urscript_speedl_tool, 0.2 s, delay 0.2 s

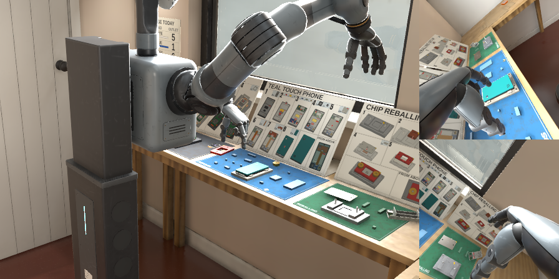R 421 230 1316, 0 100 1, 75 -1 66, 96, tips 17 -13 122, 29 106 123, 6 107 125, -18 107 121. L 108 563 1662, 1 100 1, -80 0 60, 56, tips 17 3 124, 28 -95 125, 6 -44 75, -13 -40 66. Base. Camera 667, 1 32 95, 100 -3 0

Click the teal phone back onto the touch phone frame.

speedl(in_tool([0.000, 0.000, 0.000, 0.00, 0.00, 0.00]), a=5) # right
rq_move(0) # right
set_thumb([0.000, 0.000, 0.000]) # right
set_index([0.000, 0.000, 0.000]) # right
set_middle([0.000, 0.000, 0.000]) # right
set_ring([0.000, 0.000, 0.000]) # right
speedl(in_tool([0.066, 0.207, -0.111, 0.00, 0.00, 0.00]), a=5) # left
rq_move(101) # left
set_thumb([0.000, 0.000, 0.000]) # left
set_index([0.000, 0.000, 0.000]) # left
set_middle([0.000, 0.000, 0.000]) # left
set_ring([0.000, 0.000, 0.000]) # left
set_base([0.000, 0.000, 0.00])
